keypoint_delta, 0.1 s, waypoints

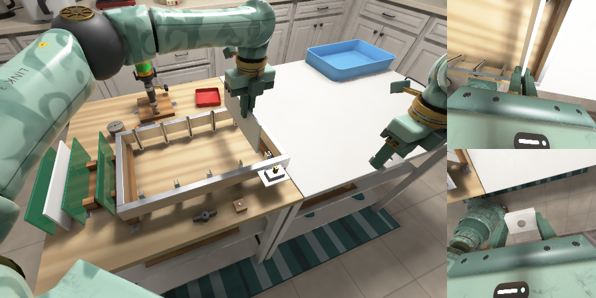R 368 360 290, 0 100 1, 94 -1 35, 55. L 59 346 445, 0 100 -1, 94 0 35, 5. Base. Camera 543, -1 74 67, 100 1 0

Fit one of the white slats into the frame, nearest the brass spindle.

R501500500509500504491501497 L528500510495500500505501503 B500500500
